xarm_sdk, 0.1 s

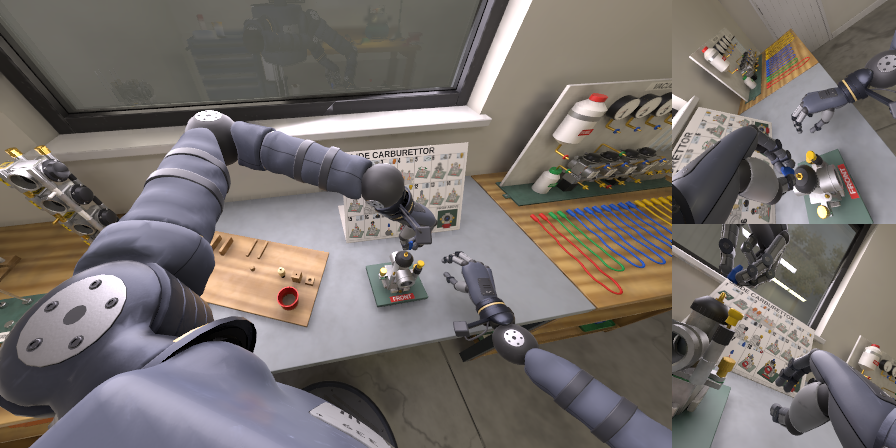R 566 -48 73, 50 51 -70, 63 34 70, 23, tips 15 28 124, 24 66 125, 6 66 126, -10 40 66, -21 39 60. L 484 65 197, 0 1 -100, -82 58 1, 5, tips 15 -36 124, 24 -56 126, 6 -56 125, -10 -43 57, -22 -41 51. Base. Head 32 48. Camera 117 42 628, 56 36 -74, 54 -84 0
right.set_servo_cartesian([566.3, -48.4, 72.6, 135.1, -8.8, 126.8])
right.set_gripper_position(204)
right.move_thumb(14.7, 27.8, 124.1)
right.move_index(23.7, 65.7, 125.1)
right.move_middle(6.0, 65.9, 125.7)
right.move_ring(-10.2, 40.3, 66.1)
right.move_little(-21.2, 39.1, 59.5)
left.set_servo_cartesian([484.4, 64.8, 197.0, 179.7, 0.2, -125.3])
left.set_gripper_position(46)
left.move_thumb(15.2, -35.7, 124.0)
left.move_index(23.9, -55.6, 125.6)
left.move_middle(6.3, -56.3, 124.9)
left.move_ring(-10.0, -42.7, 56.5)
left.move_little(-22.1, -41.3, 51.4)
base.move(0.0, 0.0, 0.0)
head.move(32.4, 48.0)

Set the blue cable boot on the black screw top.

right.set_servo_cartesian([566.1, -47.8, 72.6, 135.1, -8.8, 126.8])
right.move_thumb(14.2, 28.0, 124.1)
right.move_index(23.4, 66.4, 125.0)
right.move_middle(5.3, 66.3, 126.1)
right.move_ring(-10.1, 40.3, 65.6)
right.move_little(-21.6, 39.1, 59.6)
left.set_servo_cartesian([484.8, 64.2, 184.4, 179.9, 0.2, -125.4])
left.set_gripper_position(0)
left.move_thumb(15.7, -42.2, 122.1)
left.move_index(23.2, -52.5, 124.3)
left.move_middle(6.1, -52.6, 123.2)
left.move_ring(-10.1, -42.8, 56.4)
left.move_little(-21.4, -41.5, 52.2)
